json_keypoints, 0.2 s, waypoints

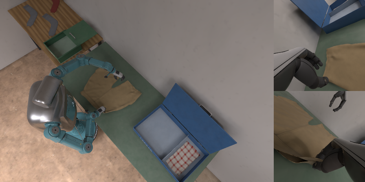R 391 13 35, 8 12 -99, 79 59 14, 0, tips 15 37 125, 21 51 126, 8 50 125. L 586 277 191, 0 0 -100, -97 26 0, 35, tips 15 -22 124, 21 -72 125, 4 -72 125. Base. Camera 585 -582 1827, 9 40 -91, 99 -12 4
{"right": {"points": [381.6, -1.9, 153.2, 383.5, 7.2, 33.2, 399.4, 19.1, 36.0], "thumb": [14.8, 37.2, 125.1], "index": [21.0, 50.6, 125.7], "middle": [7.7, 50.3, 125.3]}, "left": {"points": [586.1, 276.9, 310.9, 559.1, 284.4, 191.0, 612.7, 270.1, 190.8], "thumb": [15.1, -21.5, 124.0], "index": [21.3, -72.0, 125.4], "middle": [4.1, -71.9, 125.0]}, "base": [0.0, 0.0, 0.000]}

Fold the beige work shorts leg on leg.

{"right": {"points": [384.5, 10.0, 153.2, 385.9, 19.2, 33.1, 401.1, 31.9, 35.9], "thumb": [19.4, 71.2, 109.1], "index": [18.9, 28.2, 114.8], "middle": [5.0, 40.2, 119.3]}, "left": {"points": [576.4, 297.3, 310.4, 548.9, 303.5, 190.5, 603.6, 291.7, 190.4], "thumb": [15.3, -21.3, 124.0], "index": [21.2, -72.8, 125.0], "middle": [4.1, -72.5, 125.1]}, "base": [-2.7, 4.7, -0.039]}
